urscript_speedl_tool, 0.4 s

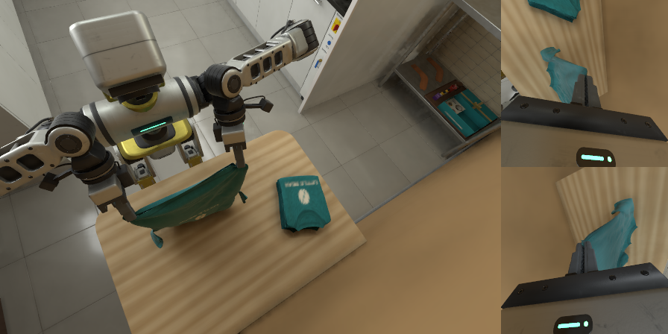R -199 564 126, 25 87 -43, -43 50 75, 3. L 45 562 268, 25 87 -44, 3 -46 -89, 3. Base. Camera 1768, 11 91 41, 99 -12 0

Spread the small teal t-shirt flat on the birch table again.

speedl(in_tool([-0.001, -0.045, -0.079, 0.00, 0.00, 0.00]), a=5) # right
rq_move(243) # right
speedl(in_tool([0.018, 0.041, -0.078, 0.00, 0.00, 0.00]), a=5) # left
rq_move(255) # left
set_base([0.000, 0.000, 0.000])
